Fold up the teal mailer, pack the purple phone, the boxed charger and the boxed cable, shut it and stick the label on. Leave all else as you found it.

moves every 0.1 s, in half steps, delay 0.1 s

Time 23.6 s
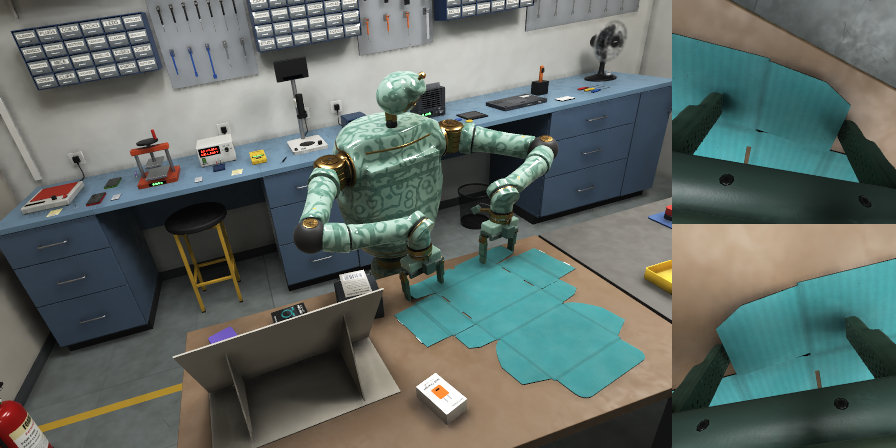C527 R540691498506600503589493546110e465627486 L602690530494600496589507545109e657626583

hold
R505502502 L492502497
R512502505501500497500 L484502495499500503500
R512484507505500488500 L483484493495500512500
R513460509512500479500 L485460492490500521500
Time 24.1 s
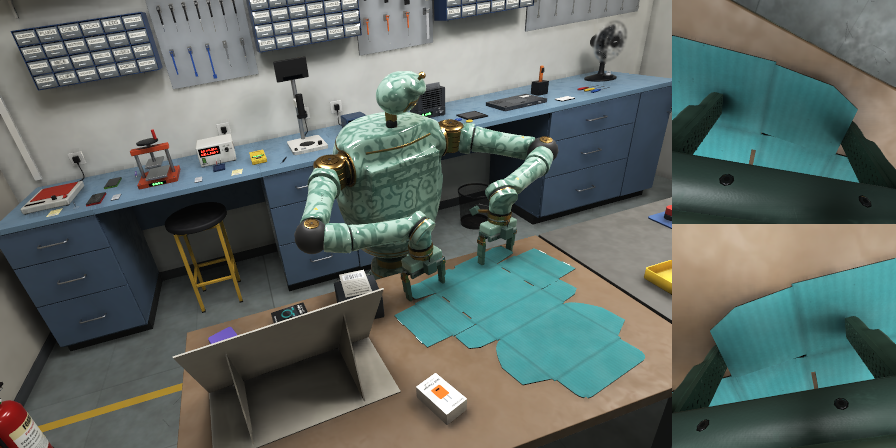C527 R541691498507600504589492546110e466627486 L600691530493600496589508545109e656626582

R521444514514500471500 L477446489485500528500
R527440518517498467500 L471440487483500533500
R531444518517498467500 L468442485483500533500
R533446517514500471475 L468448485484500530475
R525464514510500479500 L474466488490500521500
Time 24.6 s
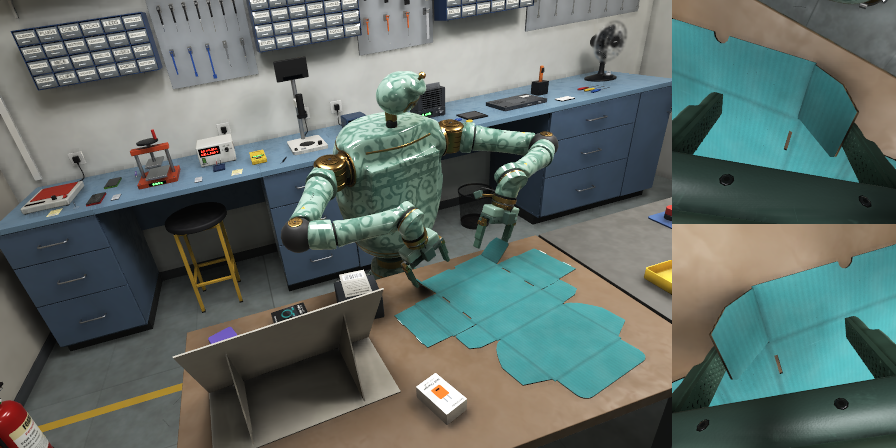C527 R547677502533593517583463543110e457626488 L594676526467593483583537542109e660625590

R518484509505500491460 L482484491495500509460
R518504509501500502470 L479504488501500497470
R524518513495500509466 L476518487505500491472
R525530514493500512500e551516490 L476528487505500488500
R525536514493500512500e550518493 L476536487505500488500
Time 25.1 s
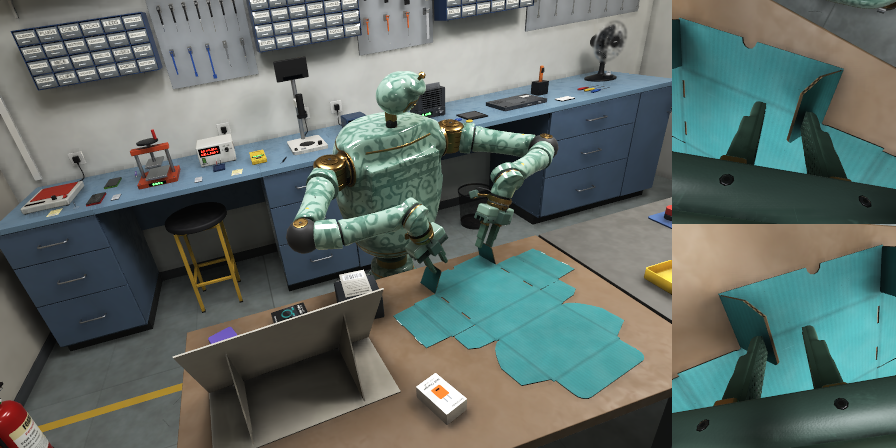C527 R553676505534592518582461542035e461626487 L588675523466592482582539542034e658625587

R524540513494500510500e547516495 L474540488505500488500
R524540513495500509500 L475542490505500491500
R518540509495500509500 L482540491504500489500
R510534506494500510500 L488534495504500489500
R504526504 L495526498504500494500
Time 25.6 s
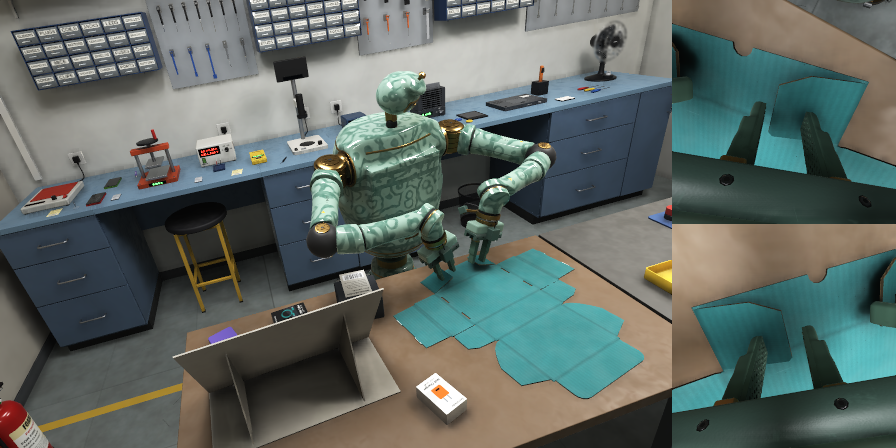C527 R559687508525596513585472544035e473631486 L582686520475596487586528543034e652629575

R501514502496500502500 L498512501500500496500
R492482497487500500500 L507482505492498488500
R480456492474502502497 L519456511485498478497
R465452484461504506500 L533452517482496464500
R452468479453506512494 L546466526481494453494
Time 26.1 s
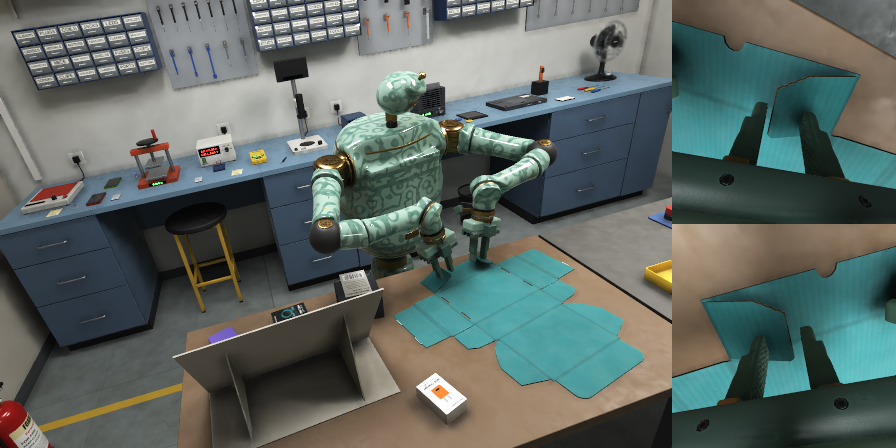C527 R556684507522597498586481547032e475628485 L585683522489597480588519543031e651625573

R444490472454506511500 L554488529483494457500
R445504474463506507474 L553504530484496468474
R463506485479504504500 L533506522491498482500
hold
L502504499
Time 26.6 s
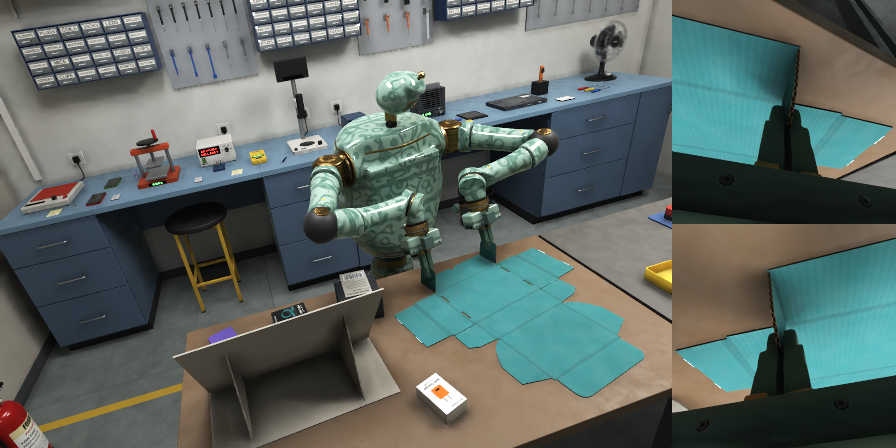C527 R544681501515593467589501546003e474619484 L596681528517593468589499545002e652617574

hold
L502504499499500498500
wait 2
R503506496512500507500 L504502496512500505500
R505504491527500514500 L508502489526498512500
R509502482545500523500 L512500483544498521500
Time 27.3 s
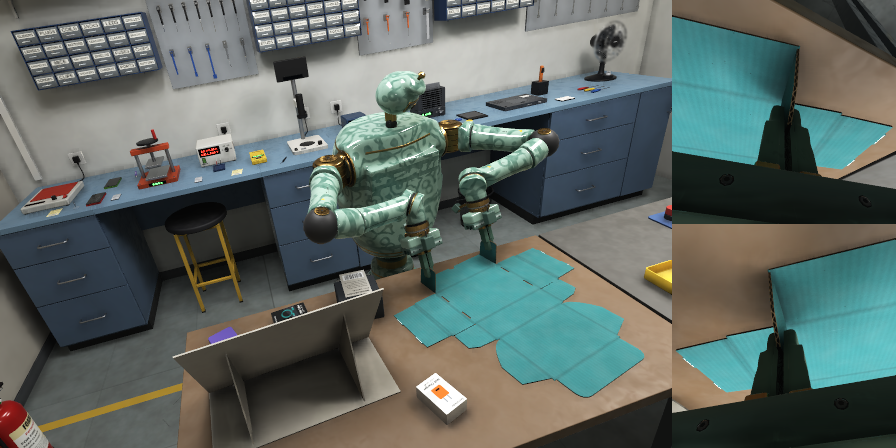C527 R544681501514594470589502546003e474619484 L596681528516594471589499545002e652616574

R513498476557500530500 L515498477556498528500
R514500471563500533500 L517500471563498532500
R516500470563500532500e563506500 L519504471561498532500
R514502475554500527500 L514506475552498528500
R512504483538500519500 L509508482537498520500
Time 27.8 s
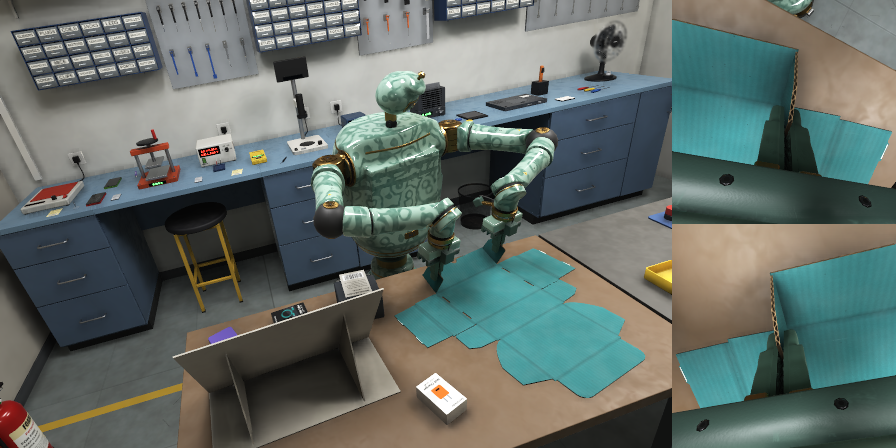C527 R547680495488597519588502547003e483617484 L599679522491597520590499544002e648614568

R504504496511500504500 L504508494510500506500
R497502508484500490500 L496506506482500491500
R489504519462500481500 L493506517463500478500e531500536
R487506522453500477500 L491506522454500474500
R488508521458500478500 L492508520458500478500
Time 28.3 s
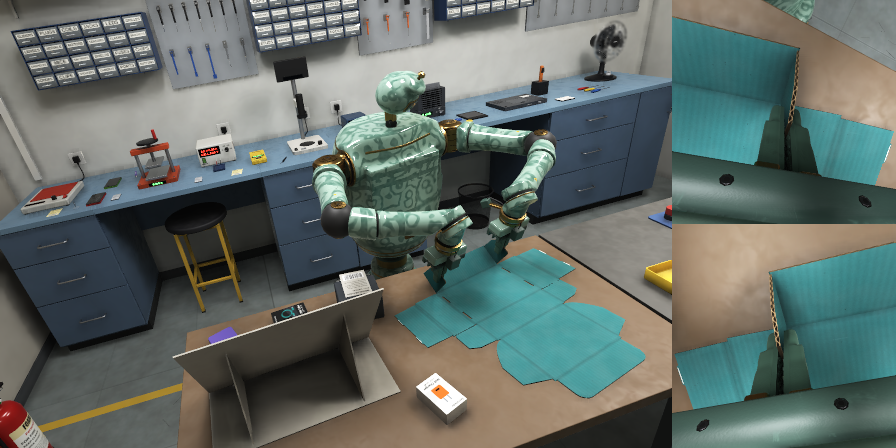C527 R548680494487597520588502547003e484616484 L599679521491597521589499545002e648615567

R492508515470500484527 L492506515470500484527
R495504509482498491500 L495504509481500489500
R498500501491498495533 L499498503491500495532
R508492480499500498500 L508490480498500501500
R518490455504500500521 L523490455504498503522
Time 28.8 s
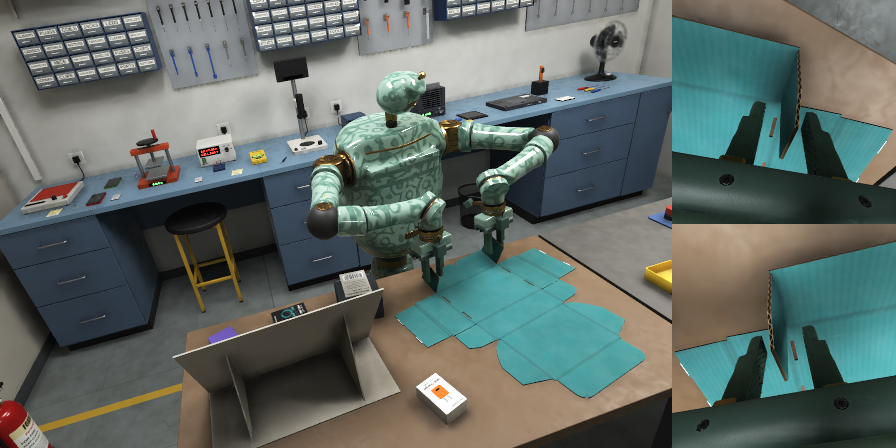C527 R546680497502600493589502547036e476616484 L598680524504600494589499545035e652614573

R529494419508500498500 L543496429505498506500
R534498394510500497530 L561500412503498510529
R536504384509500496500e531528500 L572506406501500511500
R533510383508500494520 L576512411500500509519
R531520387504500496500 L575520412501500506500
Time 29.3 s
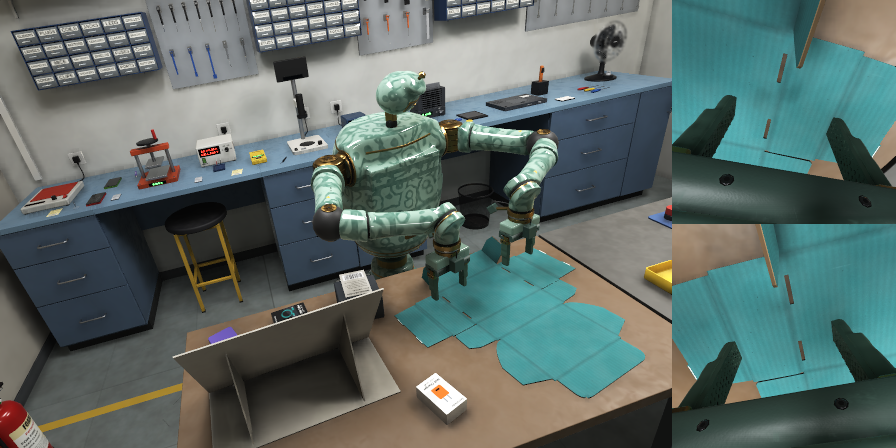C527 R554679475503600500589497546087e481619484 L611679505498600497589503546086e649616569

R531526395501500497505 L568524417499500503505
R524528419 L551526437499500498500
R518522446496500502500 L533522459
R509512473 L516512479
hold
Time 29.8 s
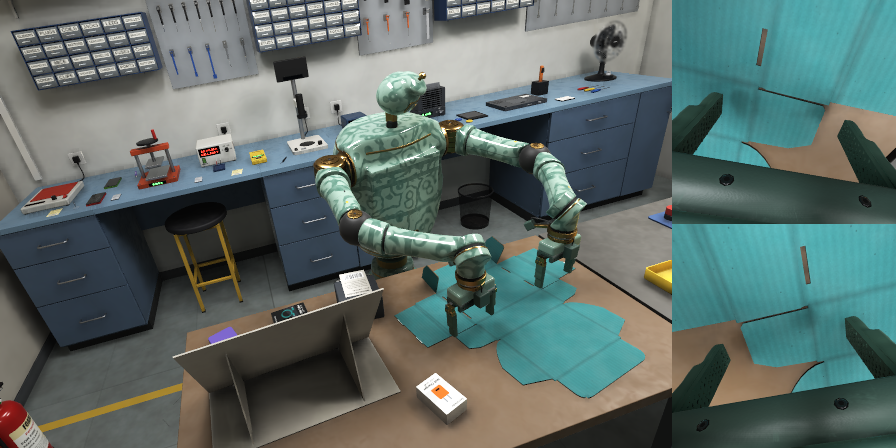C527 R561686451504600503589495546110e497625487 L626685486495600498588505547109e639623559

hold
L498498501499500498500
hold
L500500500
R501510502 L501510497
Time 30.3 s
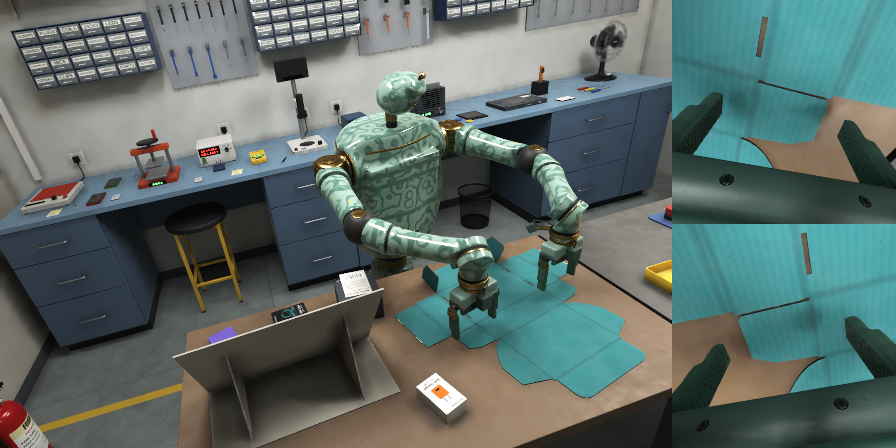C527 R562686449504600502589496546110e499625487 L627685485496600497588505547109e638623558

R504528503 L501528493502502499500
R506536504 L497536490
R509528505 L492528493
R510516506 L488514495
R513504509 L487504495
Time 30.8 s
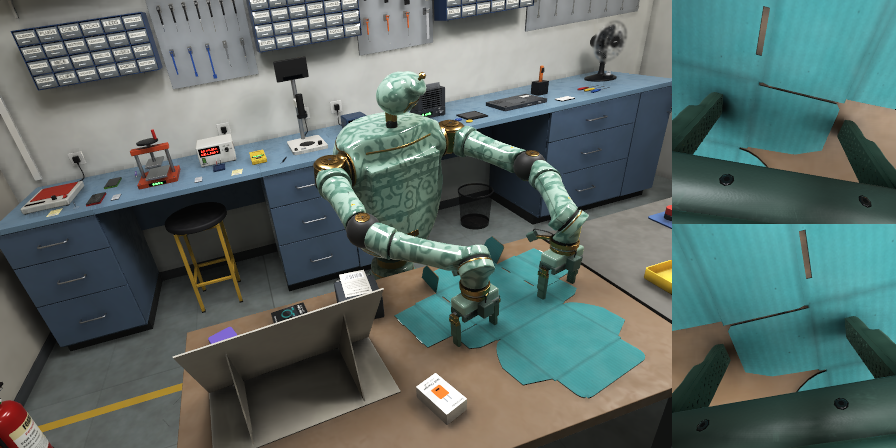C527 R563693450504600502589496546110e501628488 L626692483496600498589504546109e634627556

R516500510 L486500494
R512492505 L491492495
R507480505 L495482498498500501500
R507468505503500496500 L492472497
R511464508502500495500 L487464497497500504500
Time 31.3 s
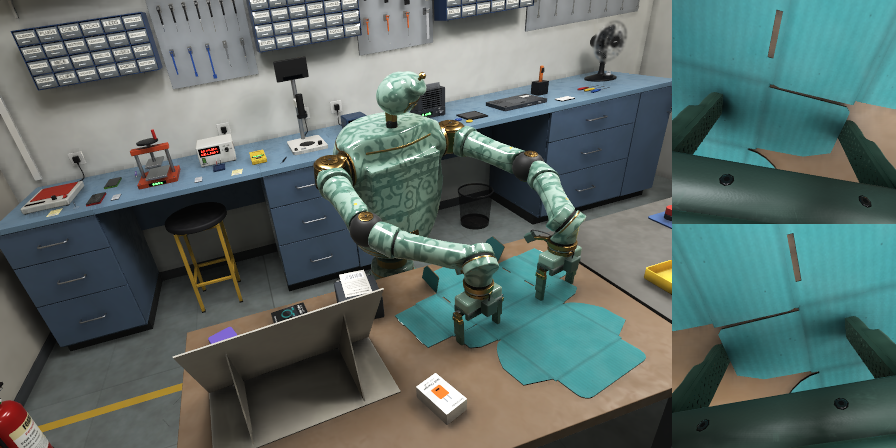C527 R565692451503600502589497546110e502628488 L625690482497600498589503546109e633626555

R513464509504500494500 L484462495496500506500
R514470511 L483468493
R514476511 L483478493
R505498506500500500500 L492498497500500500500
R491526495497500504500 L507524505503502496500
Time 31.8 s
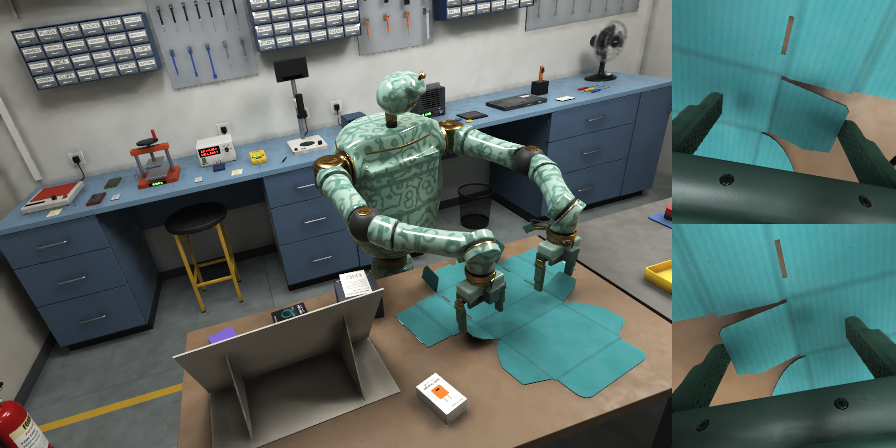C527 R567683452505600503589494546110e502624488 L623682481496600497589505546109e634622554

R483540493 L516540510
R486536494502500495500 L515536508496500506500
R489522496505500491500 L510524506
R495510498 L504508504497500504500
hold
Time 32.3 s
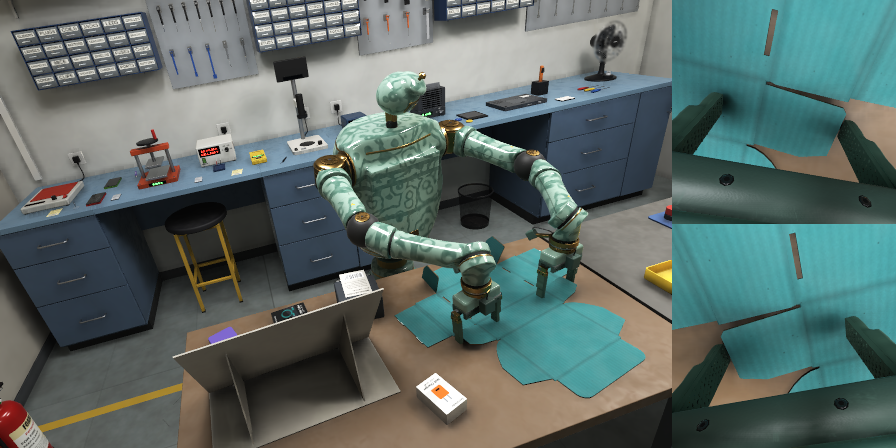C527 R564691451506600503589493546110e500628488 L626690482495600497589506546109e635626556

hold
hold
R499498503
hold
L499498503
hold
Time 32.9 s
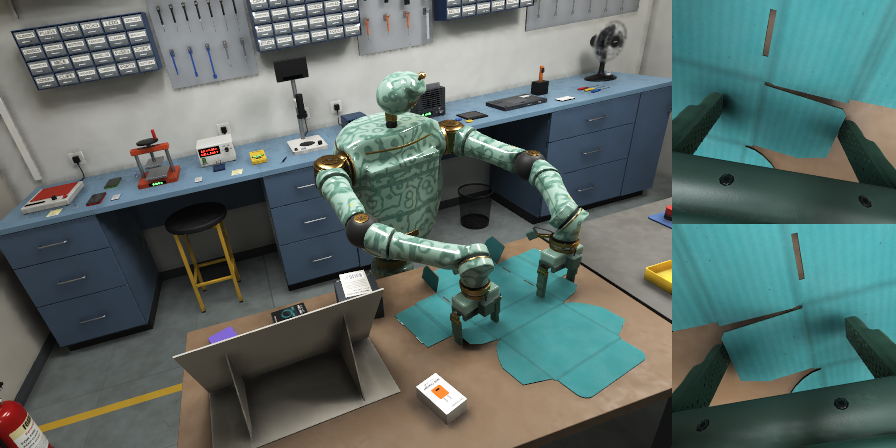C527 R564691450507600503589493546110e500628488 L626690482494600496589507545109e635627556

hold
hold
R506502504 L492502497
R513502509 L486502494499500503500
R515484508505500491500 L486484494495500512500
R515460508512500479500 L486462494488500521500
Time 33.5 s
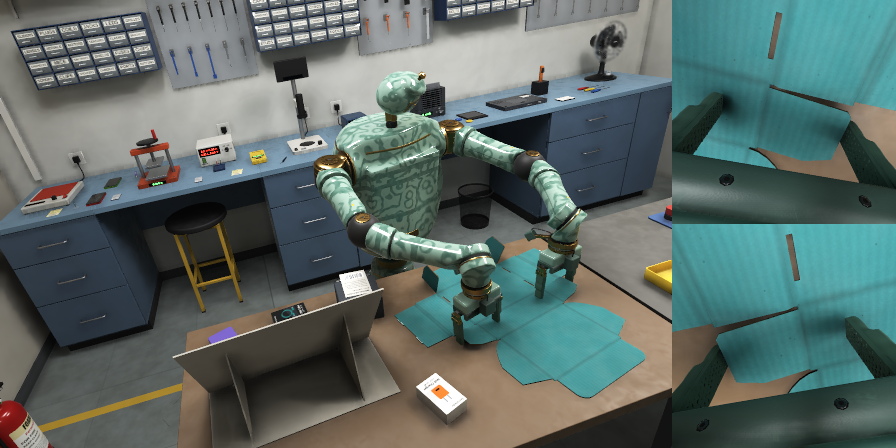C527 R565691451507600504589492546110e500628488 L624690482493600496589508545109e635627557

R521444514514498471500 L478446491485500528500
R526438516517498467500 L470440488483500533500
R531440518517500467500e475490495 L465440484483500533500
R531446518514500471475e482492495 L467446483486500529475
R525462514510500479500e492496497 L473464486490500521500
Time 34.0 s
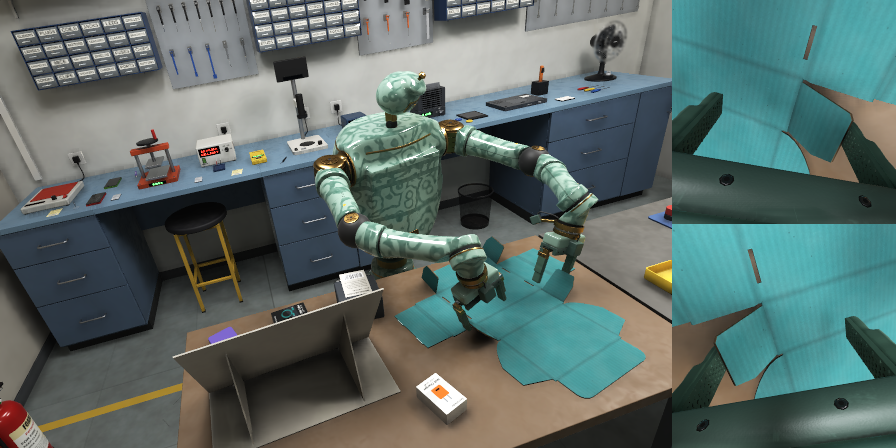C527 R570678454530594516584466543110e494626486 L619677479470594484584534543109e641625561

R519484511505500491460 L480486492495500509462
R519504511500500500470 L480504492501500497500
R522518513495500509472 L477516489505500491478
R525530514495500512500 L474528488505500488500
R525536514493500512500 L474536488505500488500
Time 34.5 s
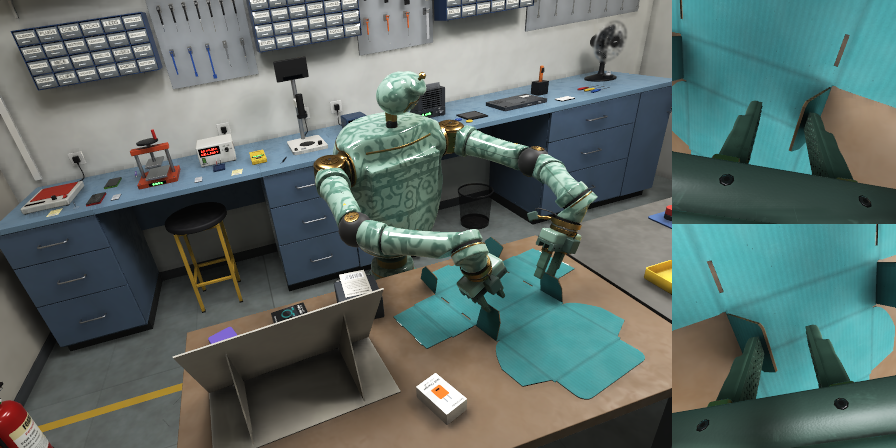C527 R576676457536592519581460542035e496626487 L613674476465592482582540542034e638625559

R524540513495500512500 L474540488505500488500
R524540513495500509500 L476540487504500489500
R518538509494500510500 L482538491504500489500
R510534506494500510500 L489534496505500488500
R504526504496502506500 L495526498
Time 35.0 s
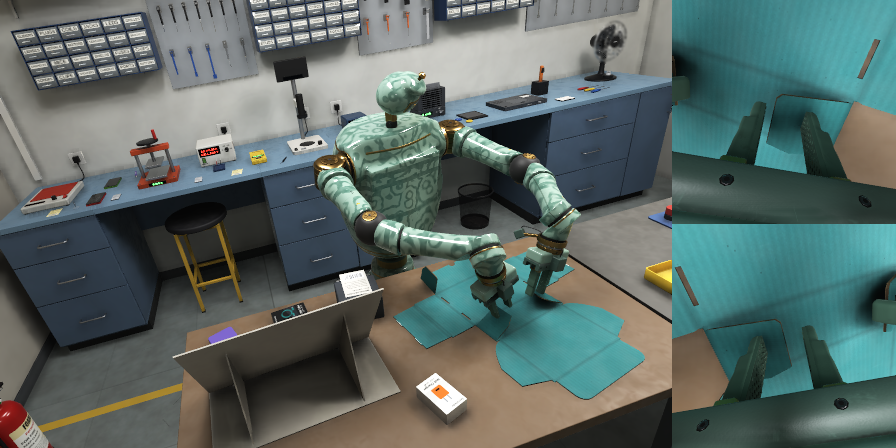C527 R583686460526596514585471544035e507628490 L607685473474596486585529543034e629628552

R501514502497500504500 L498514501
R492482497496500506500 L507482505502498495500
R479454490495500512497 L519454511505498488497e507464496
R466452481488500521500 L535450516512500479500e498452492
R454466474482500531494 L549464523518500469495
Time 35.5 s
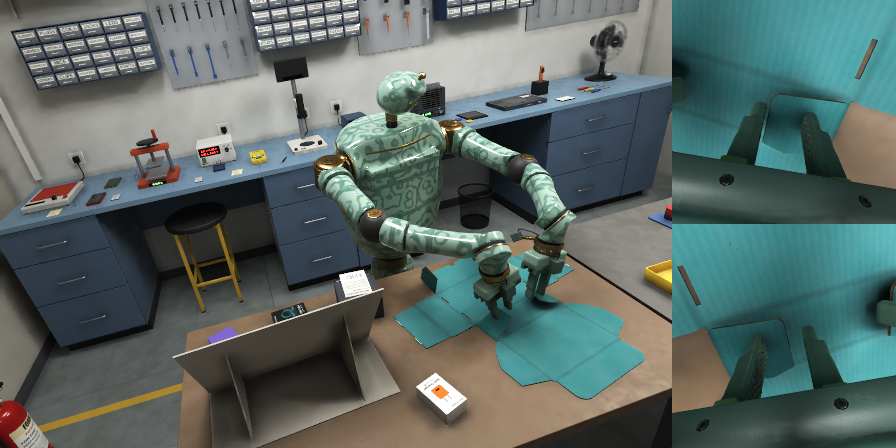C527 R582685460519598510587479545033e509626491 L608684473481598489587521545031e628625551

R450490471482500536500 L554488523520500463500
R454504471484500535474 L550502520518500464474
R471506483489500523500 L531504514511500477500
hold
L503502501
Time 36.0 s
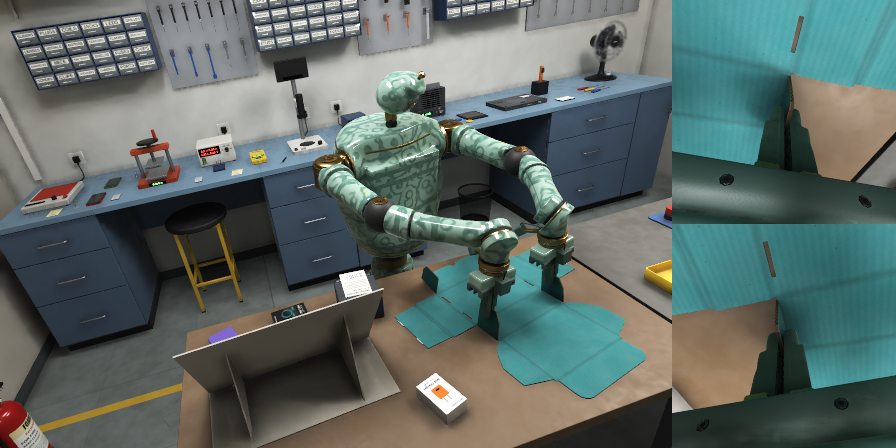C527 R570681453491600495588510546003e513620492 L620680478509600504588490546002e624619548

R498508501
hold
hold
R496506504486500494500 L500500504487500491500
R494504510471502486500 L498498510471500483500
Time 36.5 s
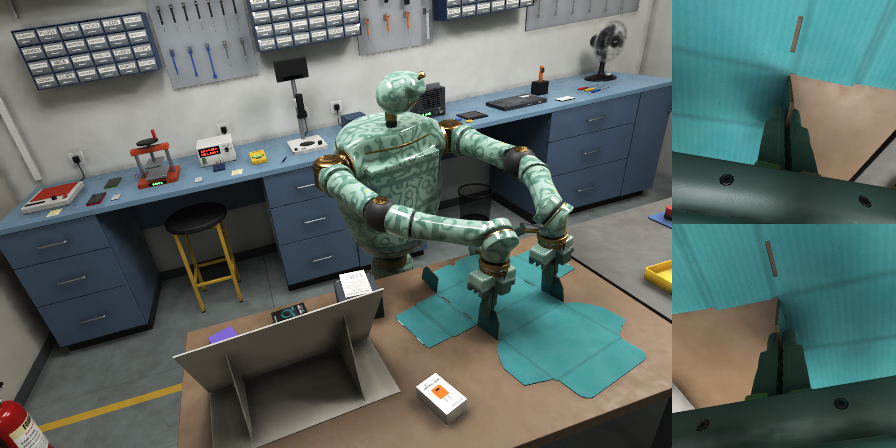C527 R570681453491599494588511546002e510620491 L620680479510599503588490546002e627619550

R488504517457502477500 L495498518457500477500
R486504521448500472500 L494498523450500471500
R481510525440500469500 L490500529441500467500
R478514529433500468500 L487504533435500463500
R479518530435500468500 L486508534438502464500
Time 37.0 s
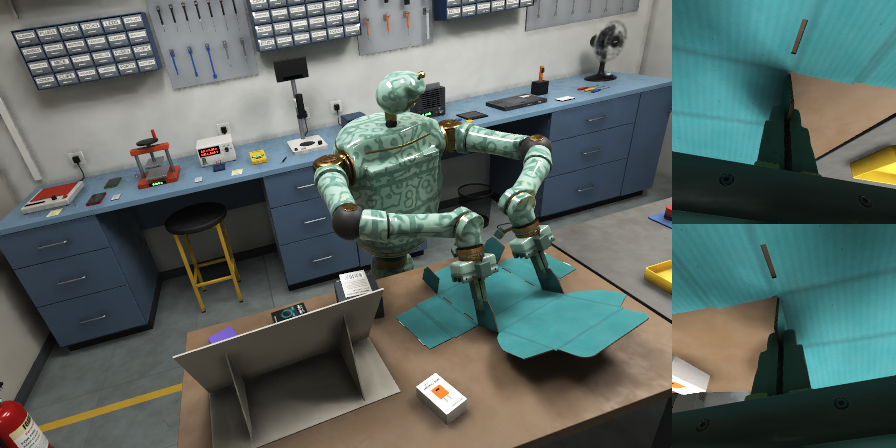C527 R568679457513588454590509542002e490620485 L617678483532587463586490550002e642616561

R481522525443502470500 L487512529444502468500
R488518512470502484500e491534504 L492508515466500481500
R497512499500502500500e504500500 L497504504496500497500
R504510485530502516500e512468496 L508502489529500514500
R507508474554502529500 L514500479553500525500
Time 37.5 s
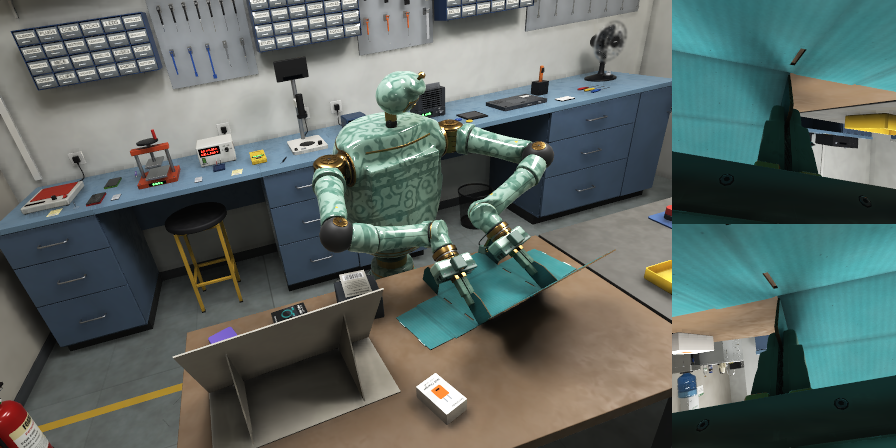C527 R565680463529559424592506539002e483627485 L615679489546559434584494554002e645623565

R512508470563502533500 L518502473563498532500
R510512471561502532500 L517504471559498529500
R507512479547502523500 L512506479545498523500
R505514487529502514528 L507506488527500514527
R502510495515500508500 L504502496514500506500
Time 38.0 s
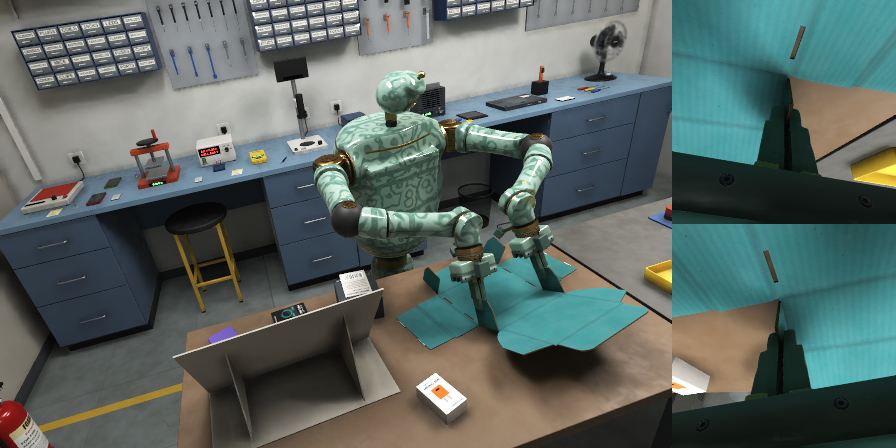C527 R568679457509592463590509543002e493617485 L618679483526592472587490549002e640615559

R500506500506500504526 L501496497506500504529
R498484505505500502500 L496480504504500503500
R492466515510500502522 L492466515505500506521
R469460531518498500500 L493462544510500515500
R438462546528496497527 L493466580515502526528
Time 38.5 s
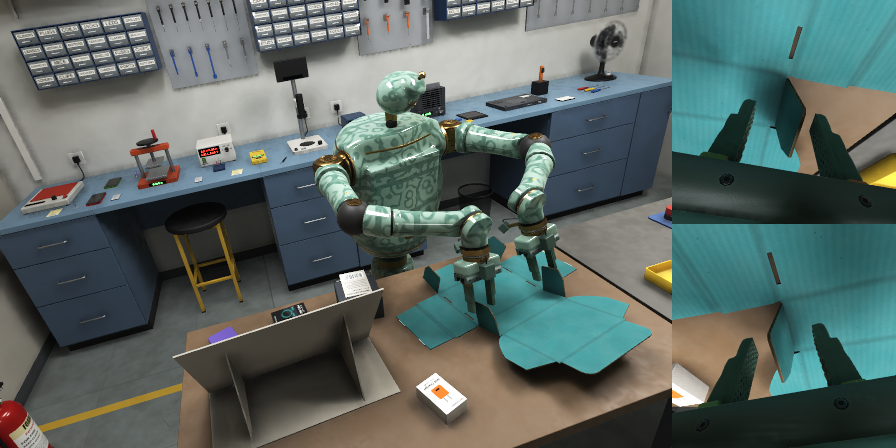C527 R568677457504596473590509544061e495616485 L618675483521596480587491548060e639613558

R410480543534496497500 L512482601517502530500
R388504526532496497518 L540504607516502528518
R387534507527498500500 L559534600515500522500
R399558494519498502504 L564558584513500513504
R421564490511500504500 L554564560510500506500
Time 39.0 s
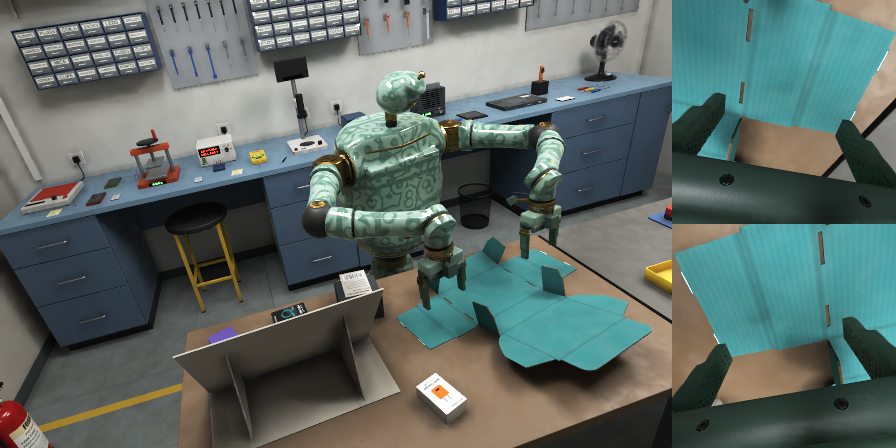C527 R544675465507600498588495547106e471615484 L624674507498600493588505546105e655613578

R450552489504500504500 L537554535
R474532493 L520532517502500499500
L508512507
R498502501498500501500
hold
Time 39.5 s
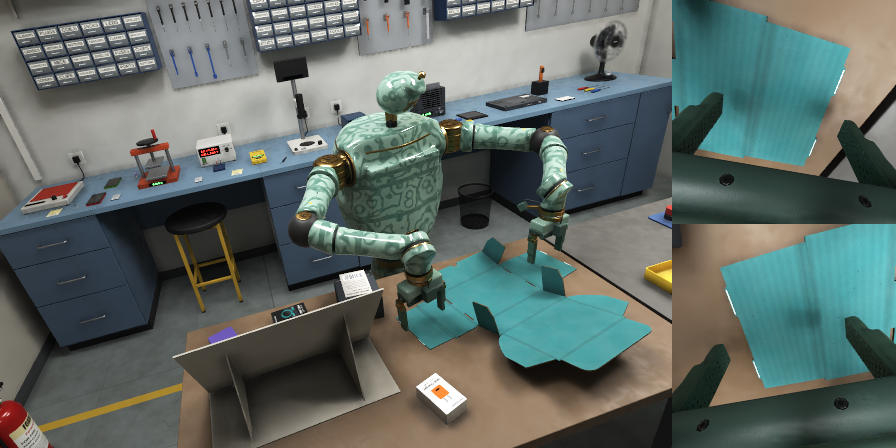C527 R532686462504600503588495547110e463621486 L633685516496600497588505546109e659619586

L500500500
R504512498 L500514496501500497500
R510532497 L500532491
R513536498 L497536490
R512526501 L495526494
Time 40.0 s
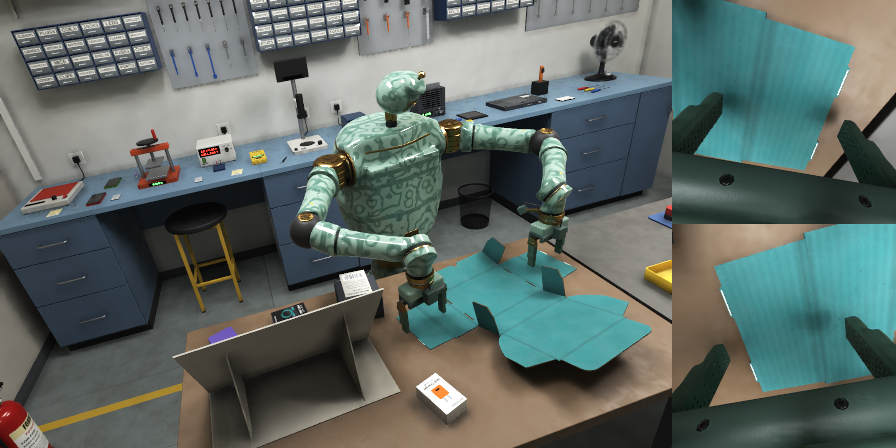C527 R533690462504600502588496547110e464623486 L633689515497600498588504547109e658621584

R512512505 L488512495
R513504509 L483504493
R513498509 L486500494
R510490506 L492492497
R509478505 L495480498
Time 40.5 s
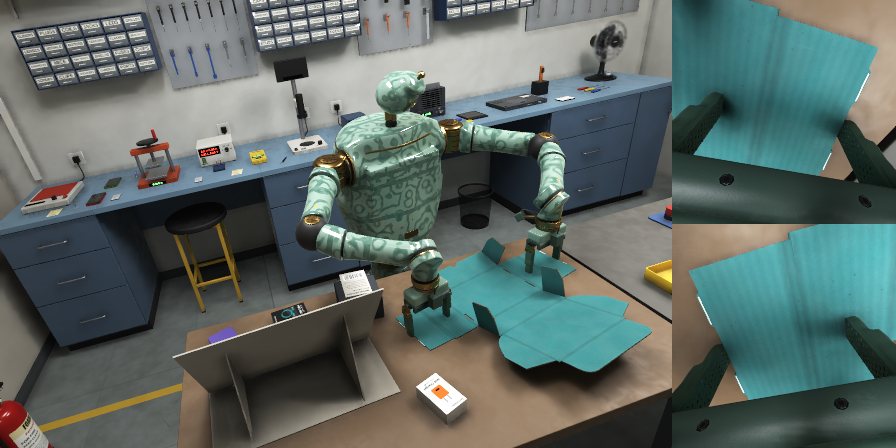C527 R536693463503600502588497547110e467625486 L631692513497600498588504547109e656622582

R508468507502500495500 L492468497497500504500
R511464508504500494500 L487464495496500506500
R514464511504500494500 L483464493496500506500
R517470512 L482470491
R516480510 L483478493
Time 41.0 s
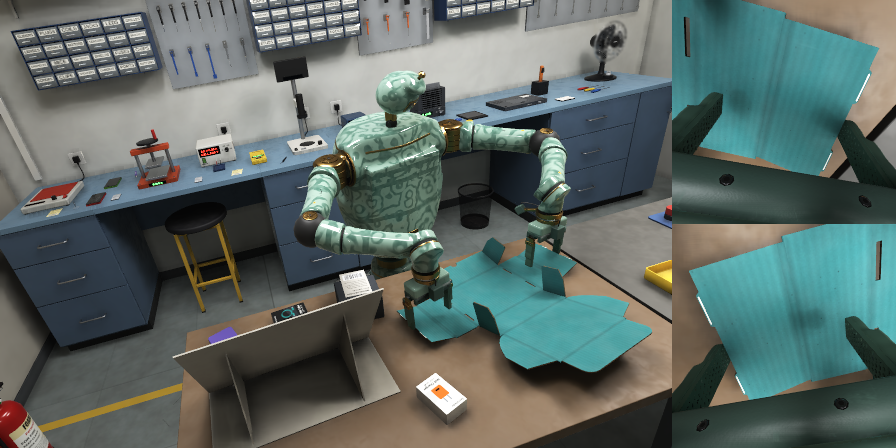C527 R537686463505600502588495547110e467621485 L630685513496600497588505547109e657619582

R504504504500500500500 L496502500500500500500
R489530496498498505500 L510528506503500496500
R485540492500498500500 L516540510
R488534495503500492500 L512534507496500506500
R490520498505502491500 L507520505495500509500
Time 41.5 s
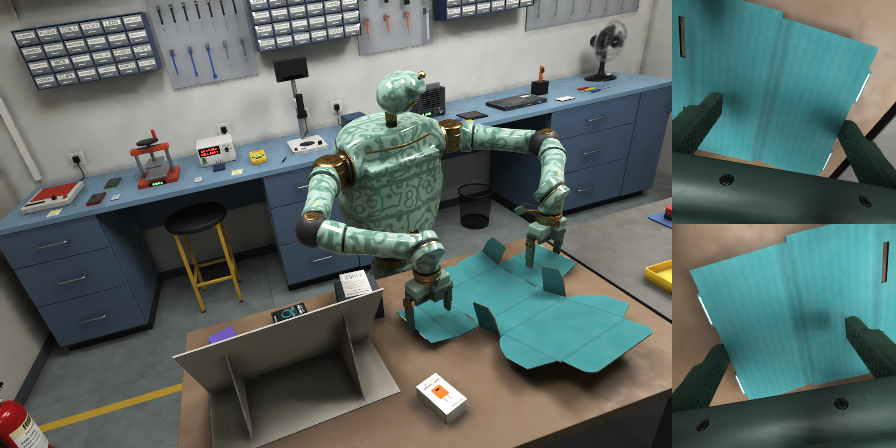C527 R536689463503600502588497547110e467622485 L631687513498600498588503547109e657620582

L502508504
hold
R500500500
L501498502
hold
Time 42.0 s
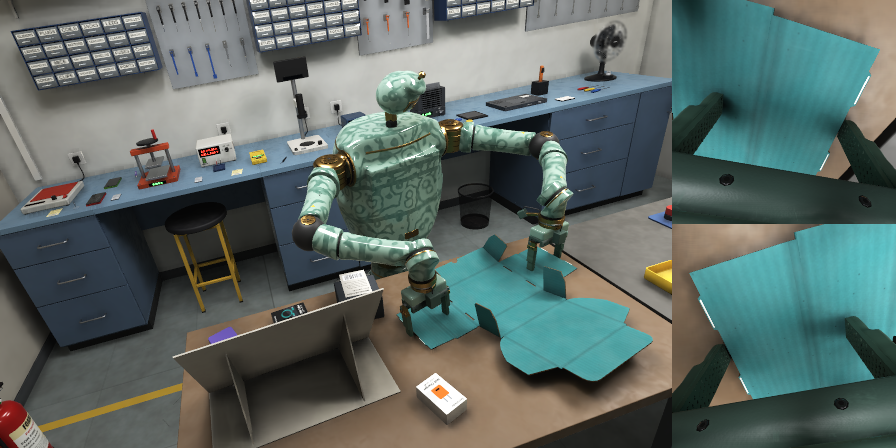C527 R535691462506600504588493546110e465624486 L632690514494600496588507547109e658622584

hold
hold
R509506505497498504500 L491506495501500497500
R517510507 L485510492502500495500
R513502505499500503500 L488502495
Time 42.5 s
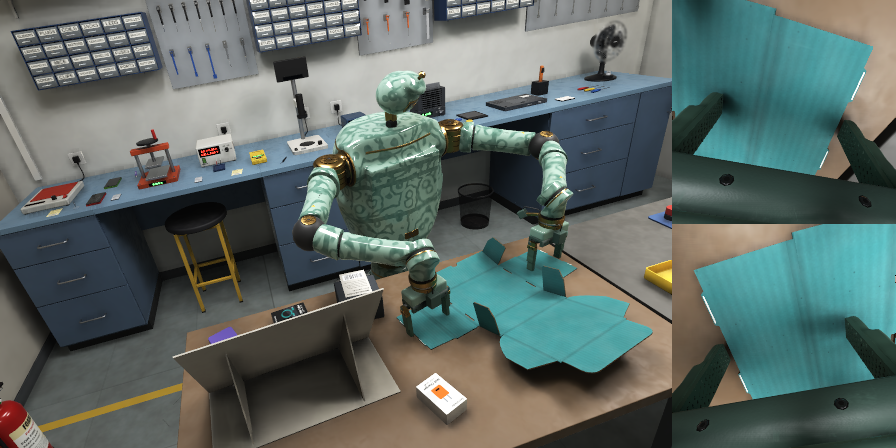C527 R536692463506600503588494547110e466625486 L631691513495600497588506547109e657622583

R510488506 L489486496
R511476508 L487476495
R513468509 L486470494
R517466512 L480466492
R520468513 L478466491
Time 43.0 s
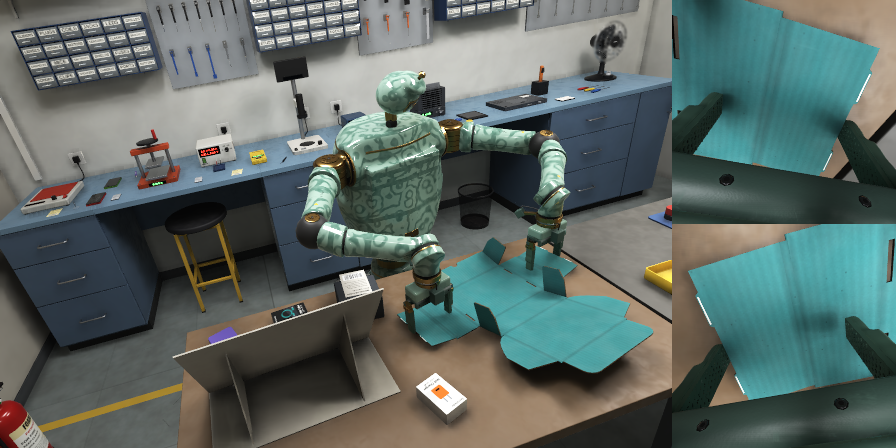C527 R537688463503600501588497547110e468622485 L631688513498600498588503547109e657620582

R523468515504498494500 L474466488496500506500
R526468516506498490500 L471468486495500512500
R529466517509500482500 L470468484491500518500
R529468517511500477500 L470468484487500524500
R529470517515500472500 L473468486485500528500
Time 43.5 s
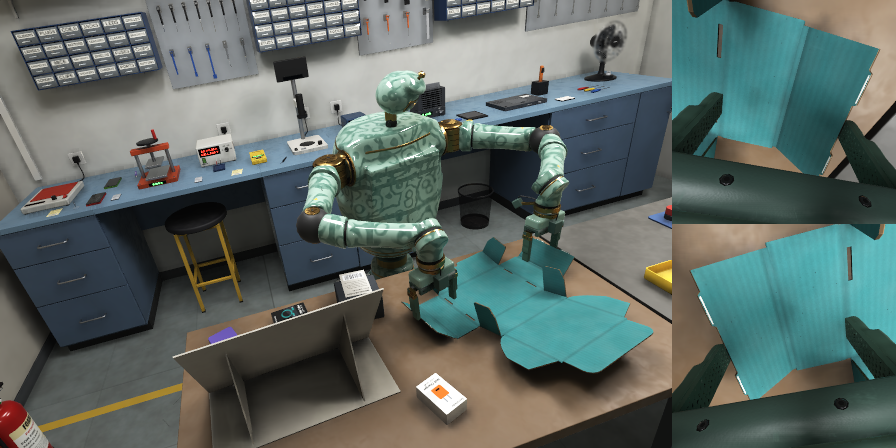C527 R541679465507600504588492547110e469618485 L626678511493600496588508547109e656616580

R529468519516498470500 L471470487484500530500
R529472517516498470500 L471474487485500528500
R527478514514500473500 L473478486486500525500
R528490515510500479500 L470488484488500521500
R534498519508500485490 L469500482492500515490
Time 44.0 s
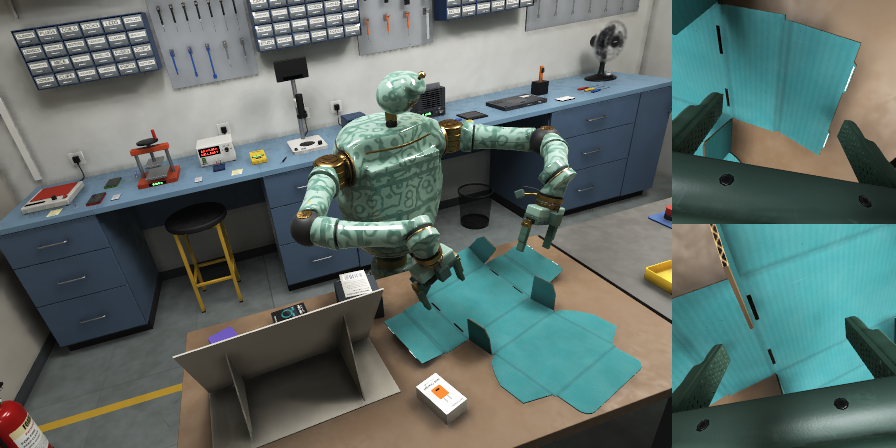C527 R549672469531594517582465544110e464621486 L619671507469594483583535544109e658619585

R534510519 L468512485
R530518516 L468518485
R529524517 L467522483
R528522515 L473522486
R501502502495500507500 L500504500503500492500
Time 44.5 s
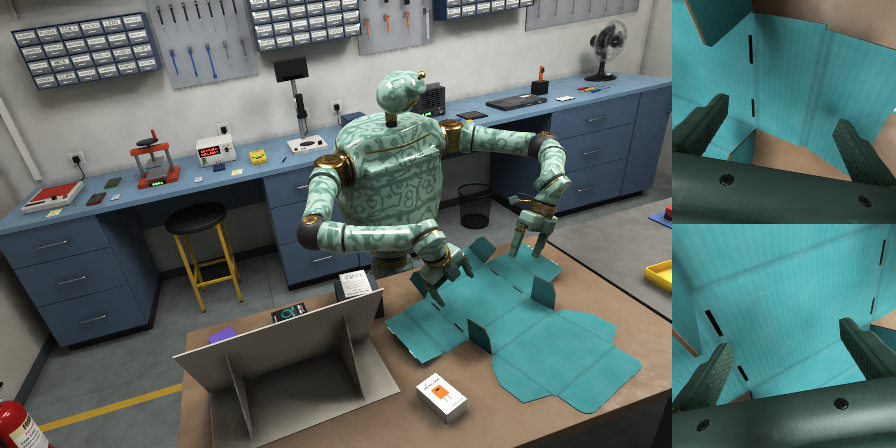C527 R557675474537591520580458543100e468625485 L610674502463591480580542542099e656623581

R468486485491500518485 L531486518509500482485
R441492471485500528500 L554488533514500471500e505458502
R429510466480500537479 L568506538520500463465e502460499
R431524465481500538500 L569524535520500463500
R445532469483500533490 L558532531517500467491
